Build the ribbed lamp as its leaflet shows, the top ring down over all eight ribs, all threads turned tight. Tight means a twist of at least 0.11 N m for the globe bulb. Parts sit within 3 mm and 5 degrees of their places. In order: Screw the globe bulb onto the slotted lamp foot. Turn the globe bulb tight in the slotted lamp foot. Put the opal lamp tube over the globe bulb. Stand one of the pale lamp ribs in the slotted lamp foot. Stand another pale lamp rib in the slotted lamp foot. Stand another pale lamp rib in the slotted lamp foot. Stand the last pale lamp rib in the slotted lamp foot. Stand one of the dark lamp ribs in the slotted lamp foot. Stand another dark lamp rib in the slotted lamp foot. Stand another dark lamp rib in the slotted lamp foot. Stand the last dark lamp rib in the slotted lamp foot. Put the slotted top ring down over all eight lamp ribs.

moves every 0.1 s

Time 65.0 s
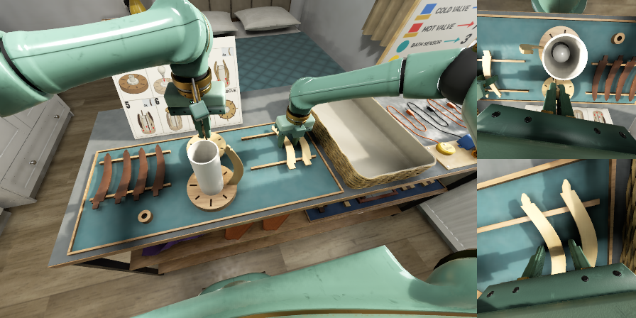C554 R545630356500600500598500522045e592537316 L480585328500600499400500498005e417531292

hold
R500499500
R500499500501501500473
hold
R500499499500500500500
hold
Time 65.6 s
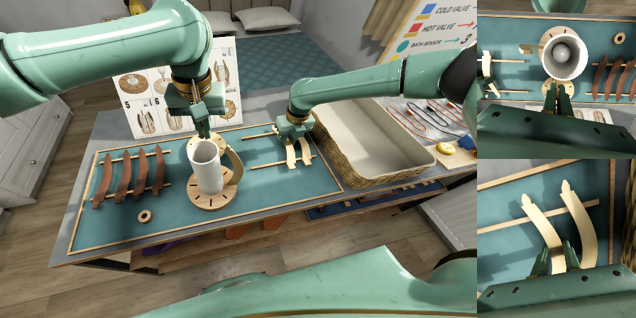C554 R545630356500600500598500521026e592537316 L480585328500600499400500498005e416532292

hold
R500500500
R500500500500500500490
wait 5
R500490499 L500504499
R499479499502499501500 L500507499
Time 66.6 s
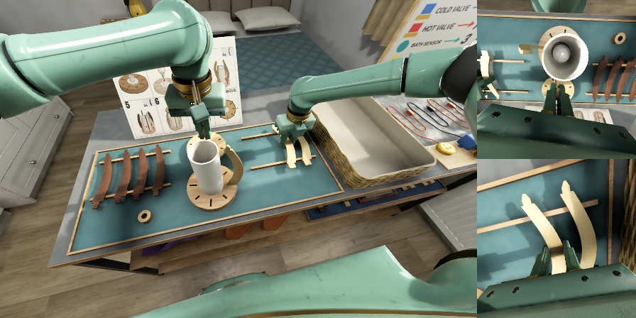C554 R545628356500600500598500521026e592537316 L480586328500600499400500498005e416532292

R494469498509497503500e514479492 L500509499
R489465497517494505500 L500508499500500500519
R482466496525491508500
R476470494531488510500
R473472493535487511500 L500499500
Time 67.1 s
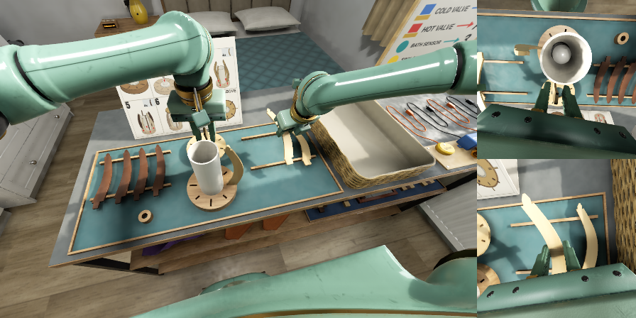C554 R537612355485591538593500536025e603529309 L480589328500600499400500498024e416534292

R472471493536486512500 L500496500
R472473492536486512500 L500489500
R472475491536486512500 L501480500
R472476490536487512500 L502469502501504499500
R473477489536487512500e504534493 L505462506503511498503
